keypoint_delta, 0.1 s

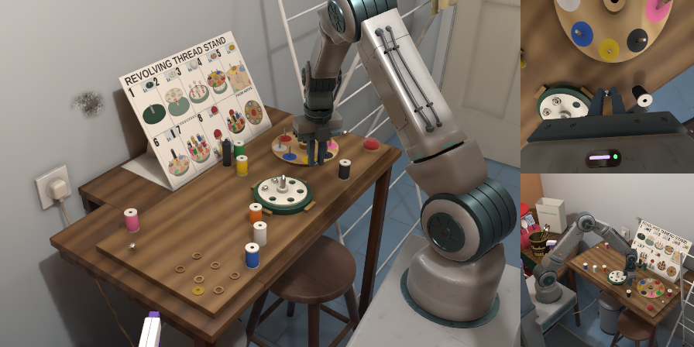R 139 732 1193, 1 100 0, 96 -1 27, 14. Camera 1580, 0 54 84, 100 0 0

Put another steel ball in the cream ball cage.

R462501466513500506487500494
